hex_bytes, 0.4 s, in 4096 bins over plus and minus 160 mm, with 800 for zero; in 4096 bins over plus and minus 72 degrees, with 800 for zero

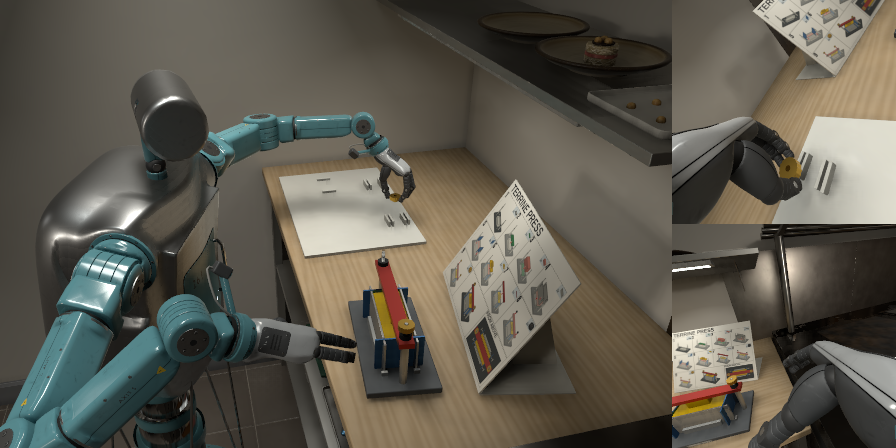R -37 623 732, 29 65 71, 93 0 -37, 96, tips 15 -12 123, 24 105 124, 6 106 125. L 166 805 1573, 0 100 1, -95 0 32, 24, tips 15 -27 124, 24 -66 125, 6 -66 125. Base. Camera 893, 0 50 87, 100 0 0

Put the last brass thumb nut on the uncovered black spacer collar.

800800800800800800000800800800800800800800800800C7A73861280380A852E66800800800800800800800800800800800800
